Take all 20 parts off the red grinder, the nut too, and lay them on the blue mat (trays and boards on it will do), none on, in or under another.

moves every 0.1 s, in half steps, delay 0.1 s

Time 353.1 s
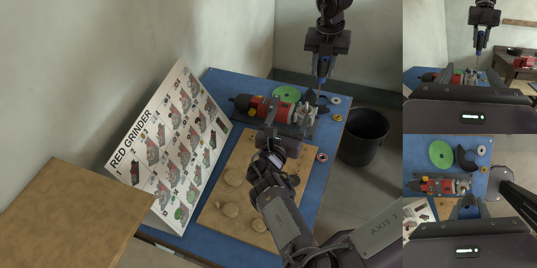C549 R567674445499600494599500489032e625581487 L540678414543500590590500457075e527633286

R503506497500386502500e478484493
R504504499499384502500
R502504500498384500500
R502504500498384500500
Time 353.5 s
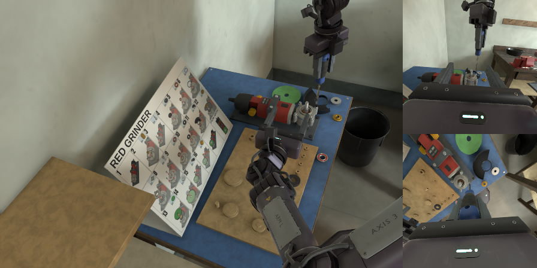C549 R567674445505600495573500569032e621577485 L540678414543500590590500457075e527633286

R502506500499384502500e479482491
R504506499499384502500
R502504500499386502500
R502504500498386500500
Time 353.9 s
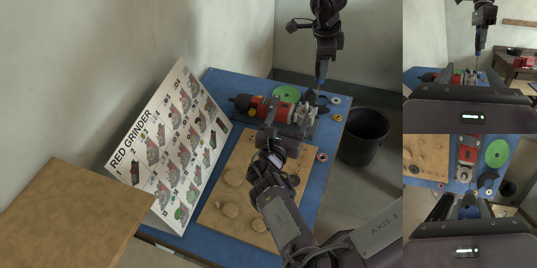C549 R567674446507600501495500600032e617574483 L540678414543500590590500457075e527633287

R500506500498384500500e490486494
R500506500498384500500
R502504500498384500500
R501506498498386500500e505508505
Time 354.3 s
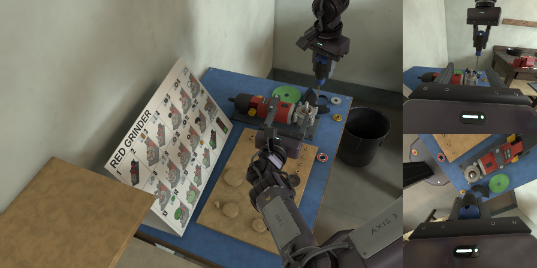C549 R567674446505600505420500560032e616571482 L540678414543500590590500457075e527633287

R500506498498386500500
R500506500498384500500
R500506500498392500500
R501506498498434500500
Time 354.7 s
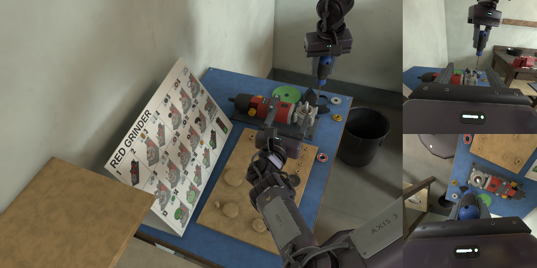C549 R566674446499600507402501479032e618571483 L540678414543500590590500457075e527633287

R501506498498476500500
hold
hold
R503498497499528502500
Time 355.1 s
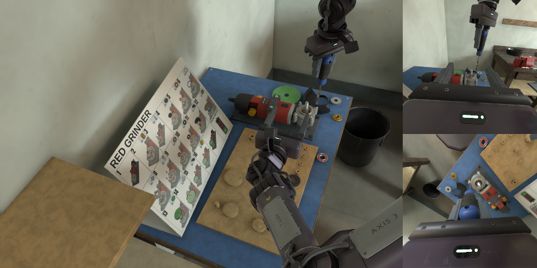C549 R566674446498600506408501460032e619571483 L540678414543500590590500457075e527633287

R504490499500558502500e498498499
R504490499500586500500e491498498
R503494497500606500500e490504501
R503498497500614500500
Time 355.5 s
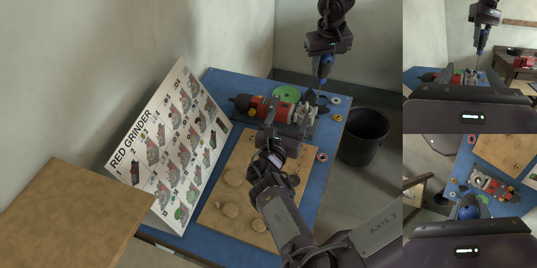C549 R567673446501600506400500509032e618572483 L540678414543500590590500457075e527633286

R503498497500616500500
R503498497500618500500e497510503
R503498497500618500500
R503498497502618500500
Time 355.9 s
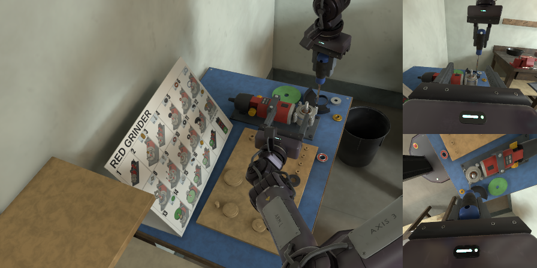C549 R567673446506600503444501583032e618575484 L540678414543500590590500457075e527633286

R503500497502618500500e505512505
R501500496500616502500
R501498496500616502500
R501498498500616500500e514512505
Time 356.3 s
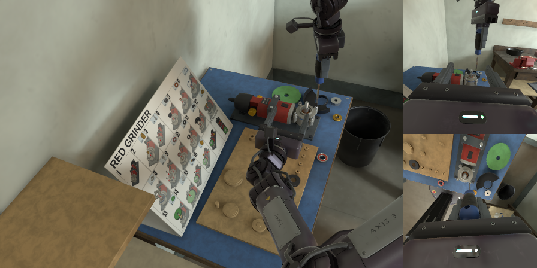C549 R567673446506600498519501598032e620577485 L540678414543500590590500457075e527633286

R500498498500618500500
R499498496500618500500
R501498498500618500500
R500498498500616500500e511506501
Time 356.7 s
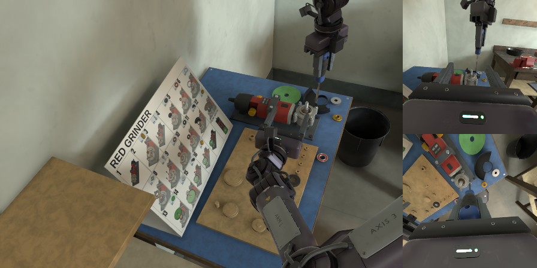C549 R567673445502600494593501536032e626582487 L540678414543500590590500457075e527633286

R500500498500616498500
R500498498500616500500
R501498498500618500500
R500498500500618500500e498506499
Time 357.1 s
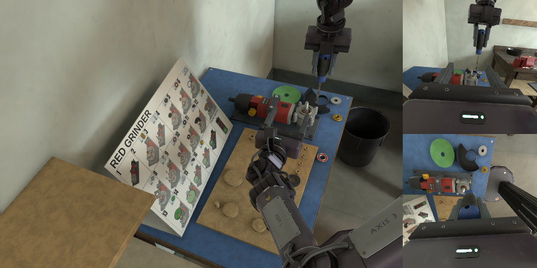C549 R566673445496600494587500451032e628584488 L540678414543500590590500457075e527633286

R500500500500612500500
R502502500500582500500
R502506500500550500500
R501508498500524500500
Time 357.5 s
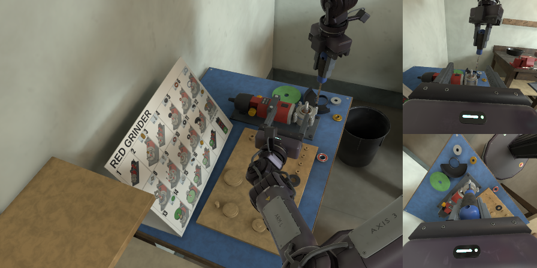C549 R566673446494600498533500406032e628585488 L540678414543500590590500457075e527633287

R501506498500498500500
R501506498500452500500e496494499
R501506498500408500500
R503506497500386500500
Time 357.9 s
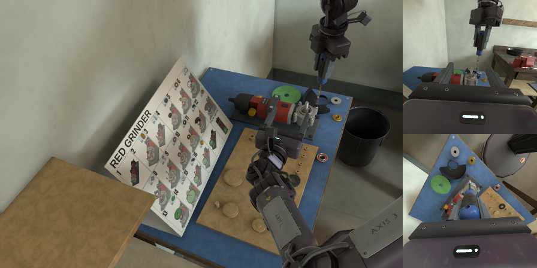C549 R566674445495600497550500413032e628584488 L540678414543500590590500457075e527633287

R503506497498382500500e491492496
R503506497498382500500
R503506497500382502500
R503506497500382502500
